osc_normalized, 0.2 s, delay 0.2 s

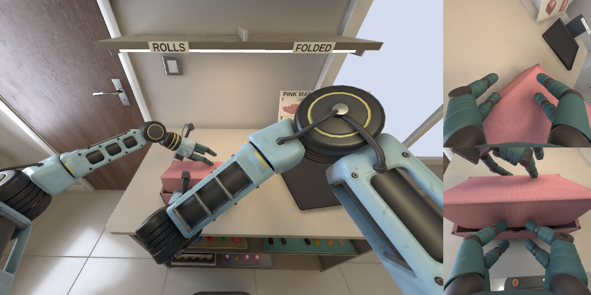R 387 87 95, 71 -5 -70, -7 -100 0, 28, tips 18 -23 132, 19 21 131, -19 21 131, -19 -21 131. L 555 64 103, 19 -68 -71, -60 -65 46, 60, tips 19 38 131, 19 -38 131, -19 -38 131, -19 39 131. Base. Head 0 41. Camera 137 1 525, 75 0 -66, 0 -100 0

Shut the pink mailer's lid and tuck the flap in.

[-0.001, -0.006, -0.004, 0.000, 0.000, 0.000, 0.40, 0.005, 0.009, -0.003, 0.000, 0.000, 0.000, 0.000, 0.000, 0.000, 0.000, 0.000, 0.000, 0.000, 0.000, 0.000, 0.000, 0.000, 0.000, -0.08, 0.000, 0.000, 0.000, 0.000, 0.000, 0.000, 0.000, 0.000, 0.000, 0.000, 0.000, 0.000, 0.000, 0.000, 0.000, 0.000, 0.000]
